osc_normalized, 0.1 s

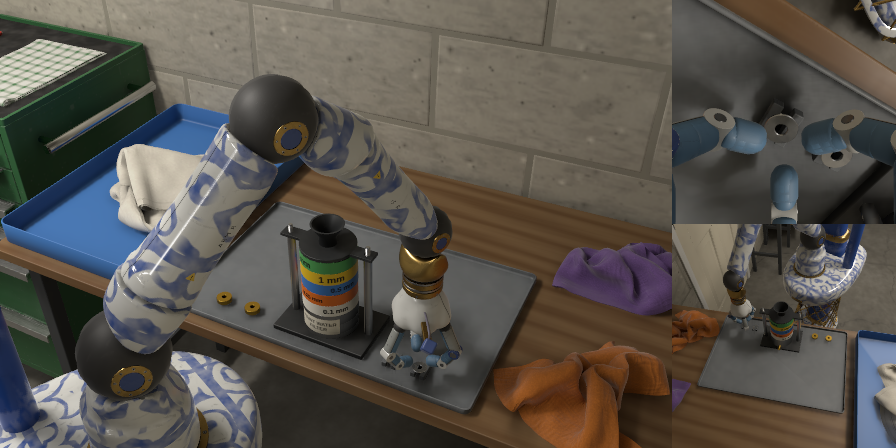R 482 -73 31, 0 0 -100, -40 92 0, 25, tips 0 -21 133, 18 10 133, -18 10 133. Base. Camera -129 -690 912, 49 65 -58, 79 -61 -3

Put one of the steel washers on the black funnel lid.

[0.000, -0.001, -0.023, 0.000, 0.000, 0.000, 0.64, 0.000, 0.000, 0.000, 0.000, 0.000, 0.000, 0.000, 0.000, 0.000, 0.000, 0.000, 0.000]
